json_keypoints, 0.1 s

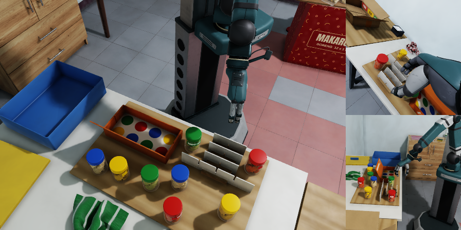R 437 -289 962, 8 3 -100, 70 -72 3, 53, tips 15 13 124, 21 80 126, 4 81 125. Base. Camera 783 -747 1632, -52 33 -79, 54 84 0
{"arm": {"points": [427.7, -293.5, 1081.7, 411.7, -263.3, 961.1, 462.5, -315.3, 963.2], "thumb": [15.1, 12.9, 124.4], "index": [21.1, 80.2, 125.7], "middle": [4.2, 81.0, 125.4]}, "base": [0.0, 0.0, 0.000]}

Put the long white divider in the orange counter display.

{"arm": {"points": [442.0, -333.7, 1055.2, 439.2, -309.1, 934.9, 473.0, -349.8, 937.4], "thumb": [15.2, 22.9, 124.4], "index": [21.1, 68.2, 125.7], "middle": [4.1, 69.0, 125.4]}, "base": [-0.1, 0.0, 0.001]}
